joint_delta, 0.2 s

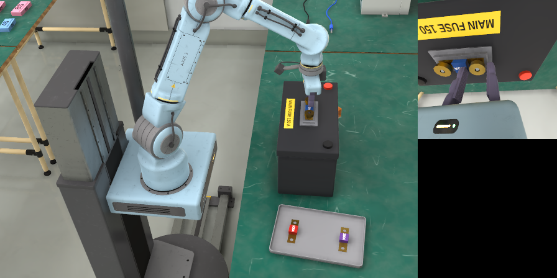R joints -50 25 -32 104 -2 66 -16, 486 202 227, 0 0 -100, -15 99 0, 36. Torso joints 504. Base. Camera 491 -1080 1222, -19 72 -67, 98 17 -9

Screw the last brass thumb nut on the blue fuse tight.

R549477572517464482270500 B500500500
